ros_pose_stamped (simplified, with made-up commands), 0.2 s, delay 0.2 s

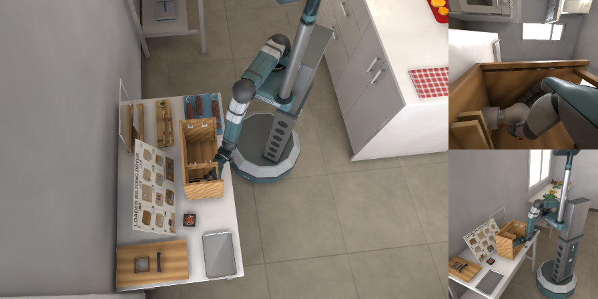R 110 662 864, 46 69 -56, -51 72 47, 45, tips 15 17 125, 21 77 125, 4 76 126. Base. Camera -190 1060 2426, 18 -36 -92, -89 -46 1
pose: {position: {x: 0.1103, y: 0.6616, z: 0.8635}, orientation: {x: -0.169, y: 0.866, z: 0.336, w: 0.330}}
gripper: {position: 0.0447}
thumb: {thumb_x: 0.0154, thumb_y: 0.0169, thumb_z: 0.1245}
index: {index_x: 0.0209, index_y: 0.0769, index_z: 0.1252}
middle: {middle_x: 0.0036, middle_y: 0.0764, middle_z: 0.1257}
base: {forward: 0.0000, left: 0.0000, turn_left: 0.000}

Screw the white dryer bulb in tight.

pose: {position: {x: 0.1097, y: 0.6616, z: 0.8635}, orientation: {x: -0.169, y: 0.864, z: 0.338, w: 0.332}}
gripper: {position: 0.0395}
thumb: {thumb_x: 0.0154, thumb_y: 0.0167, thumb_z: 0.1245}
index: {index_x: 0.0209, index_y: 0.0719, index_z: 0.1252}
middle: {middle_x: 0.0036, middle_y: 0.0704, middle_z: 0.1257}
base: {forward: 0.0001, left: 0.0000, turn_left: 0.000}
